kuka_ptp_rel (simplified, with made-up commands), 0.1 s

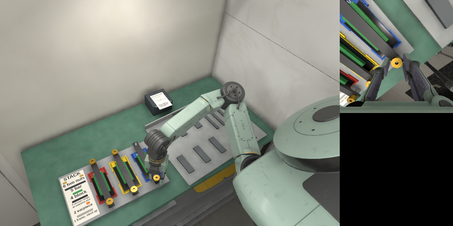R joints 31 108 -83 130 -72 84 145, 509 217 67, 0 1 -100, -71 -70 0, 33. Torso joints 587. Base. Camera 62 479 1021, 56 -39 -73, -53 -84 4

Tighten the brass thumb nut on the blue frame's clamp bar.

PTP_REL {A1 -0.27, A2 -1.56, A3 0.60, A4 -0.03, A5 -0.69, A6 1.46, A7 -11.40}
